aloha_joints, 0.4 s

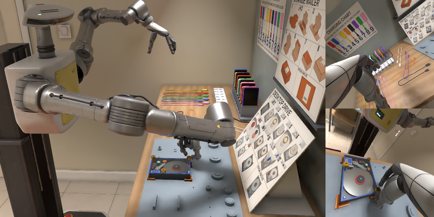R joints 82 45 -96 64 -39 83 63, 604 -125 51, -3 4 -100, -76 65 5, 7, tips 17 34 123, 18 69 124, 7 47 72, -11 45 63. L joints 60 120 -35 137 100 -65 47, 452 419 335, 0 0 -100, -100 0 0, 104, tips 9 10 133, 25 -112 135, 6 -113 135, -11 -113 131. Torso joints 643. Base. Camera 605 -1133 662, -9 92 -38, 100 9 -2
[1.054, 2.089, -0.617, 2.389, 1.743, -1.126, 0.826, 1.00, 0.009, 0.010, 0.133, 0.025, -0.112, 0.135, 0.006, -0.113, 0.135, -0.011, -0.113, 0.131, 1.431, 0.780, -1.675, 1.113, -0.677, 1.448, 1.098, 0.07, 0.017, 0.034, 0.123, 0.018, 0.069, 0.124, 0.007, 0.047, 0.072, -0.011, 0.045, 0.063, 0.643, 0.000, 0.000, 0.000]

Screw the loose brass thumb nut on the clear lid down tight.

[1.054, 2.090, -0.617, 2.392, 1.744, -1.126, 0.827, 1.00, 0.009, 0.010, 0.133, 0.025, -0.112, 0.135, 0.006, -0.113, 0.135, -0.011, -0.113, 0.131, 1.557, 0.552, -1.790, 0.932, -0.947, 1.846, 0.357, 0.12, 0.017, 0.031, 0.123, 0.018, 0.071, 0.124, 0.007, 0.047, 0.079, -0.011, 0.043, 0.070, 0.644, 0.000, 0.000, 0.001]
